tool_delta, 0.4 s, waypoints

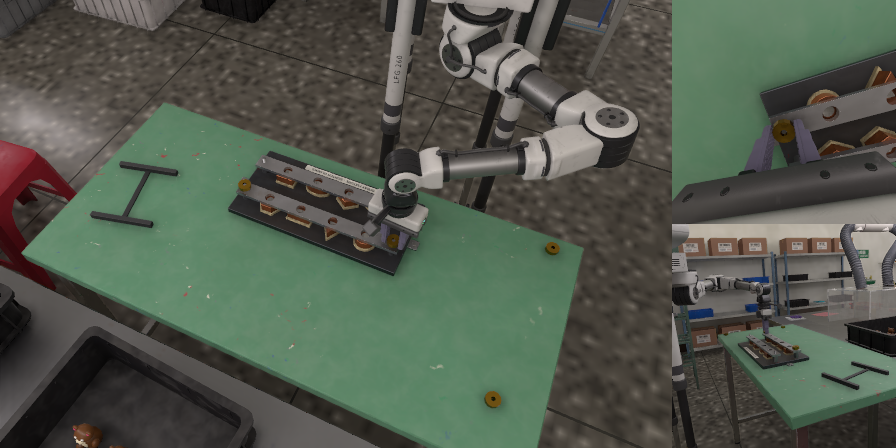R 126 959 643, 1 100 0, -87 1 49, 28. Base. Camera 1023, 0 81 58, 100 0 0

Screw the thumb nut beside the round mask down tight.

R499500499500501604472 B500500500
